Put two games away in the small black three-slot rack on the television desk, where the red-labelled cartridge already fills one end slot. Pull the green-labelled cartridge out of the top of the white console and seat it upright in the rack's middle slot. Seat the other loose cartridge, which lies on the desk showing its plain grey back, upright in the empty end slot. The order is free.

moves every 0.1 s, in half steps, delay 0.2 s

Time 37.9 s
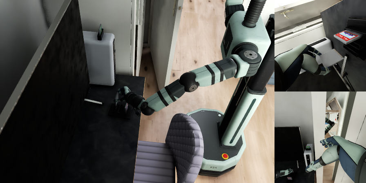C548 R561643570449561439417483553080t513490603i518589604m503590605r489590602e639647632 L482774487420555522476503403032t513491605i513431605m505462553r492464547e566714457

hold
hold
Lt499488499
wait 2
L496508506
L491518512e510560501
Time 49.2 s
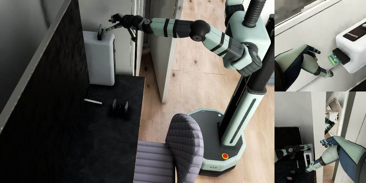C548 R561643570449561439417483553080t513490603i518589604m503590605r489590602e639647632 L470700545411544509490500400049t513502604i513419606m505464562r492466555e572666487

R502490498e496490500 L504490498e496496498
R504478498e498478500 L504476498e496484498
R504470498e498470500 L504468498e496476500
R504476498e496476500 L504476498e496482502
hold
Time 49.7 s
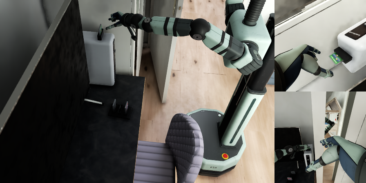C548 R561639570449561439417483553080t513490603i518589604m503590605r489590602e639643632 L470696545411544509490500400049t513502604i513419606m505464562r492466555e572662487

hold
hold
hold
hold
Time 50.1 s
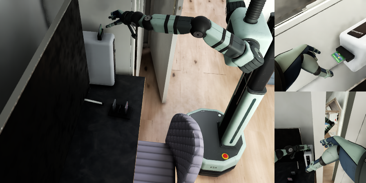C548 R561638571449561439417483553080t513490603i518589604m503590605r489590602e639642632 L470695546411544509490500400049t513502604i513419606m505464562r492466555e572661487

L494508502
L484522509
L475538513500502500500
L469544516
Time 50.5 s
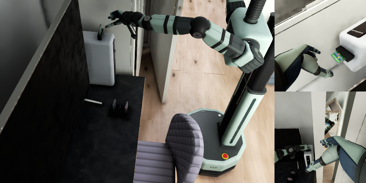C548 R561638570449561439417483553080t513490603i518589604m503590605r489590602e639642632 L469697546411544509490500400049t513502604i513419606m505464562r492466555e571664488

L467540516
L469526514500500502500
L476506509498500506500e488592539
L486504501500500504500e500566536
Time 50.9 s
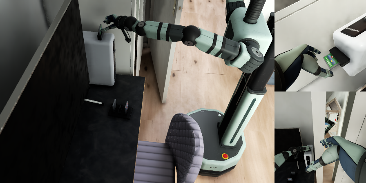C548 R561638571449561439417483553080t513490603i518589604m503590605r489590602e639642632 L461705550411544510489500401049t513502604i513419606m505464562r492466555e565682494

L498506492502500498500e505536526
L506512492e505520516
Le504506506
hold
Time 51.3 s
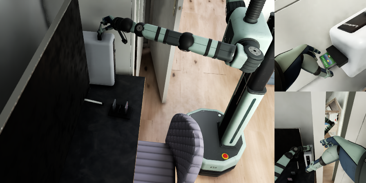C548 R561638571449561439417483553080t513490603i518589604m503590605r489590602e639641633 L459707550411544510489500401049t513502604i513419606m505464562r492466555e565691500

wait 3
Lt500499500
Lt500496500i500504500
Lt500493500i500507500
Lt500490500i500509500
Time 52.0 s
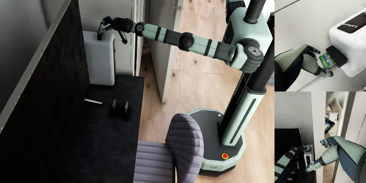C548 R561638571449561439417483553080t513490603i518589604m503590605r489590602e639642633 L459707550411544510489500401047t513501605i513420606m505464562r492466555e565691500

Lt500489500i500510500
Lt500489500i500511500
Lt500498500i500502500
Lt501490499i501509499m500500498r500500498
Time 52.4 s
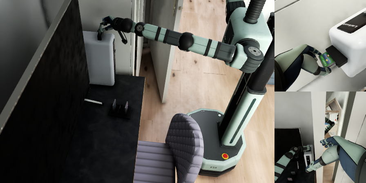C548 R561638570449561439417483553080t513490603i518589604m503590605r489590602e639642633 L459707550411544510489500401032t513492605i513431606m505464562r492466555e565691500

Lt501480497i502519497m500500497
Lt502476496i502522496r500500497
Lt502472494i502526494m500500497
Lr500500498
